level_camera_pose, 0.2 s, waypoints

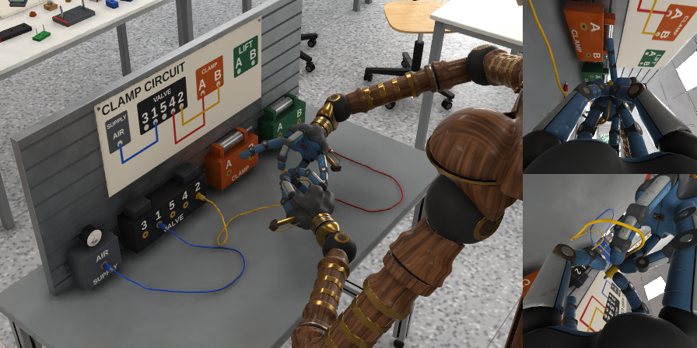R 55 1153 1506, -59 25 -77, -15 -97 -20, 23, tips 0 -21 162, 132 0 168, 0 21 162, -129 0 170. L 80 1152 1489, -39 -5 92, -69 -65 -32, 0, tips 0 7 177, 7 -1 177, 2 -12 178, -12 2 178. Base. Camera 1286, 0 61 79, 100 0 0
R514788627441525423485403480023t500500500i500500500m500500500r500500500 L520788622461495592431435468000t500500500i500500500m500500500r500500500 B500500500

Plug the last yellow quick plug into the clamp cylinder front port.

R519786633441525424484403480023t500499500i513500490m500501500r484500488 L520788622462496592431435469000t500489493i482501488m498519487r520499487
